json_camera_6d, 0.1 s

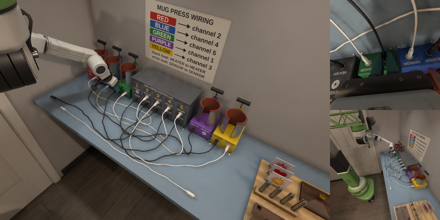R -289 -121 1096, 16 42 89, -83 -43 35, 14. Base. Camera 736, 8 -72 -69
{"arm": {"position": [-0.289, -0.121, 1.096], "rotation": [-0.531, 0.800, -0.279, -0.832, -0.430, 0.350], "gripper": 0.014}, "base": [0.000, 0.000, 0.000]}

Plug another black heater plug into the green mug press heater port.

{"arm": {"position": [-0.289, -0.121, 1.097], "rotation": [-0.531, 0.801, -0.278, -0.832, -0.430, 0.350], "gripper": 0.027}, "base": [0.000, 0.000, 0.000]}
